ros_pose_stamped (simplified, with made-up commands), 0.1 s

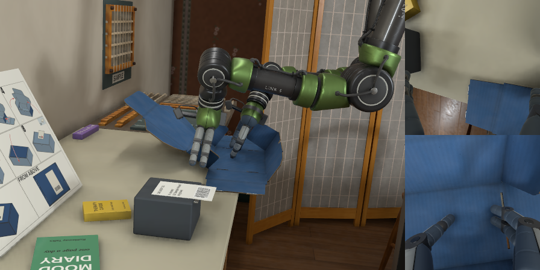R 462 -31 822, 35 -4 -94, 0 -100 5, 64, tips 0 -41 145, 12 40 147, -12 40 146. L 523 275 857, 8 23 -97, 6 -97 -23, 126, tips 0 103 126, 12 -103 129, -12 -103 129. Base. Camera 377 1386 1209, 13 -96 -24, -99 -14 6
right_pose: {position: {x: 0.4624, y: -0.0309, z: 0.8217}, orientation: {x: 0.984, y: 0.006, z: 0.176, w: 0.024}}
right_gripper: {position: 0.0639}
right_thumb: {thumb_x: 0.0000, thumb_y: -0.0409, thumb_z: 0.1451}
right_index: {index_x: 0.0115, index_y: 0.0402, index_z: 0.1466}
right_middle: {middle_x: -0.0115, middle_y: 0.0400, middle_z: 0.1463}
left_pose: {position: {x: 0.5234, y: 0.2752, z: 0.8570}, orientation: {x: -0.992, y: -0.023, z: -0.042, w: 0.117}}
left_gripper: {position: 0.1261}
left_thumb: {thumb_x: 0.0000, thumb_y: 0.1034, thumb_z: 0.1265}
left_index: {index_x: 0.0115, index_y: -0.1026, index_z: 0.1287}
left_middle: {middle_x: -0.0115, middle_y: -0.1027, middle_z: 0.1287}
base: {forward: 0.0000, left: 0.0000, turn_left: 0.000}

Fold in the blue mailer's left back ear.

right_pose: {position: {x: 0.4613, y: -0.0319, z: 0.8069}, orientation: {x: 0.985, y: 0.006, z: 0.171, w: 0.030}}
right_gripper: {position: 0.0727}
right_thumb: {thumb_x: 0.0000, thumb_y: -0.0504, thumb_z: 0.1460}
right_index: {index_x: 0.0115, index_y: 0.0400, index_z: 0.1466}
right_middle: {middle_x: -0.0115, middle_y: 0.0388, middle_z: 0.1476}
left_pose: {position: {x: 0.5117, y: 0.2430, z: 0.8640}, orientation: {x: -0.990, y: -0.026, z: -0.098, w: 0.093}}
left_thumb: {thumb_x: 0.0000, thumb_y: 0.1050, thumb_z: 0.1245}
left_index: {index_x: 0.0115, index_y: -0.1024, index_z: 0.1291}
left_middle: {middle_x: -0.0115, middle_y: -0.1022, middle_z: 0.1292}
base: {forward: 0.0000, left: -0.0001, turn_left: 0.000}
